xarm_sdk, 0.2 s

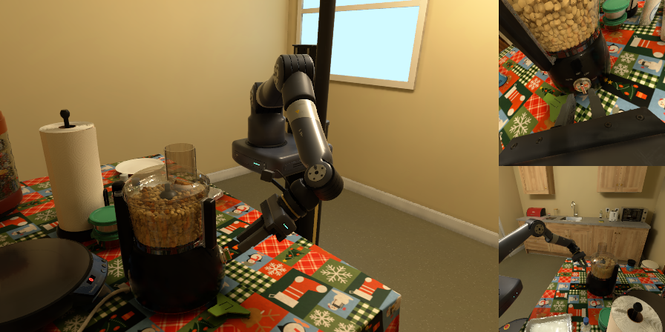R 507 451 106, 65 -41 -64, -54 -84 0, 26. Camera 914 995 535, -58 -74 -34, -79 61 0
arm.set_servo_cartesian([506.6, 451.0, 105.6, -179.8, -50.5, -32.6])
arm.set_gripper_position(204)

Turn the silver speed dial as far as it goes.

arm.set_servo_cartesian([515.2, 443.5, 97.8, -179.6, -50.3, -32.7])
arm.set_gripper_position(182)
